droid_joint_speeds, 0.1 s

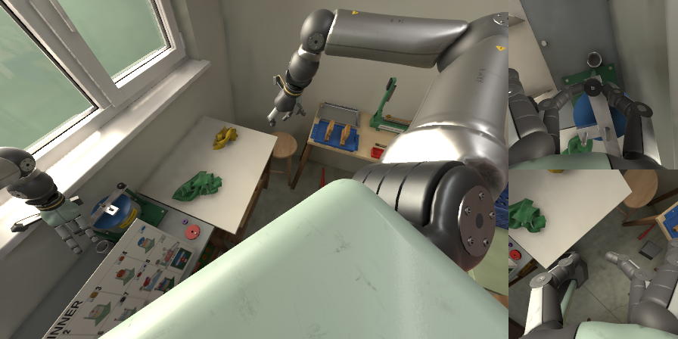R joints 127 73 -124 117 -76 0 -138, 500 -405 392, 25 0 -97, -1 -100 0, 37, tips 0 -28 145, 23 102 129, 0 26 146, -23 102 129. L joints 91 34 -121 64 -76 4 -44, 591 401 215, -10 25 -96, 97 26 -4, 25, tips 0 22 145, 23 -103 129, 0 -21 146, -23 -98 133. Torso joints 845. Base. Camera 115 -39 839, 46 -30 -84, -54 -84 0

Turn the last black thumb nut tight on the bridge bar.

[0.01, 0.00, 0.01, 0.00, -0.01, 0.01, 0.00, 0.71, 0.000, 0.000, 0.000, 0.000, 0.000, 0.000, 0.000, 0.000, 0.000, 0.000, 0.000, 0.000, 0.39, 0.31, -0.48, 1.01, 0.60, -0.40, -1.36, 0.93, 0.000, -0.058, -0.020, 0.000, 0.047, 0.038, 0.000, 0.081, -0.038, 0.000, 0.021, 0.011, -0.005, 0.000, 0.000, 0.00]
